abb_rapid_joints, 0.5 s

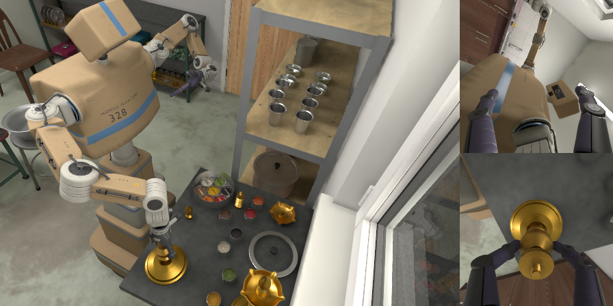R joints 92 30 -110 68 -73 8 146, 466 -318 121, 0 0 -100, 95 -30 0, 49, tips 0 -33 146, 0 33 146. L joints 52 102 -93 131 18 71 -85, 181 237 407, -7 -97 21, 51 15 85, 126, tips 0 75 146, 0 -74 147. Torso joints 572. Base. Camera 837 -690 1119, -28 65 -70, 89 45 7
T_ROB_R: MoveAbsJ [91.7,30.0,-109.6,68.2,-72.6,7.9,146.4], vmax, fine, tool0;
T_ROB_R: g_MoveTo 49.3;
T_ROB_R: Set_thumb [0.0,-33.3,145.5];
T_ROB_R: Set_index [0.0,32.6,146.1];
T_ROB_L: MoveAbsJ [52.3,101.5,-93.3,131.2,17.7,70.7,-84.8], vmax, fine, tool0;
T_ROB_L: g_MoveTo 126.1;
T_ROB_L: Set_thumb [0.0,74.6,146.0];
T_ROB_L: Set_index [0.0,-74.1,146.5];
Set_torso [571.7];
Set_base [0.0,0.0,0.0];

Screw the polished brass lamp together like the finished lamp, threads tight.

T_ROB_R: MoveAbsJ [94.1,29.5,-114.7,69.7,-69.4,10.5,116.3], vmax, fine, tool0;
T_ROB_R: g_MoveTo 56.1;
T_ROB_R: Set_thumb [0.0,-36.7,145.6];
T_ROB_R: Set_index [0.0,35.9,146.1];
T_ROB_L: MoveAbsJ [52.3,101.6,-93.4,131.2,17.7,70.7,-84.9], vmax, fine, tool0;
Set_base [0.0,0.1,0.0];
